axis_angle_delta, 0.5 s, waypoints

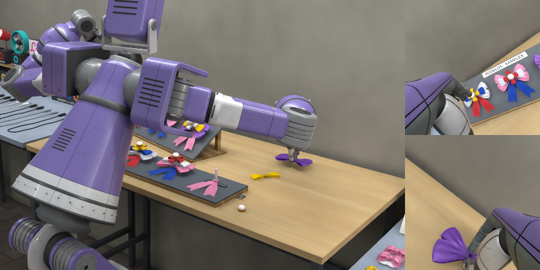R 623 -242 36, 0 0 -100, 100 5 0, 5, tips 15 31 124, 16 60 126, 6 43 73, -10 40 64. L 388 381 249, 0 0 -100, -100 0 0, 96, tips 15 12 123, 21 -106 124, 4 -106 125, -13 -107 122. Base. Camera -947 -1074 690, 75 58 -32, 62 -78 3

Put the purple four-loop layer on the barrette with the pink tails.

right position: -9.2 -5.4 4.5; rotation: -0.07 0.06 -1.00 2.1; gripper: 0.3; thumb: 0.0 0.2 0.0; index: 0.0 -0.1 -0.1; middle: 0.0 0.0 0.0; ring: 0.0 0.0 0.1
left position: 0.0 0.0 0.0
base: 0.0 0.0 0.0
